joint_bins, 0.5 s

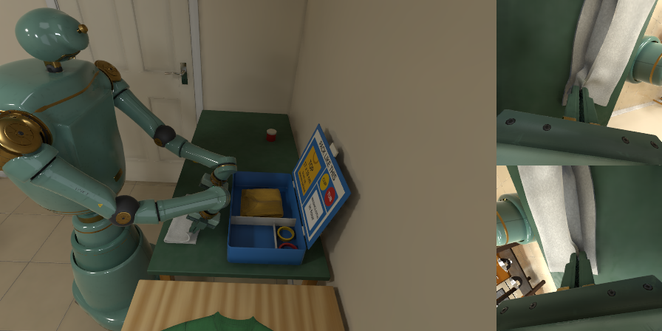R joints 43 -2 -28 55 149 150 55, 436 -101 790, -47 5 -88, 88 1 -47, 3. L joints 49 -10 -21 41 146 139 59, 453 66 787, -46 -4 -88, -89 2 46, 4. Torso joints 358. Base. Camera 615 -762 1597, 2 80 -59, 100 2 5

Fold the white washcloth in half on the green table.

120 157 98 201 126 179 128 0 106 161 85 226 119 202 114 7 128 128 128 128
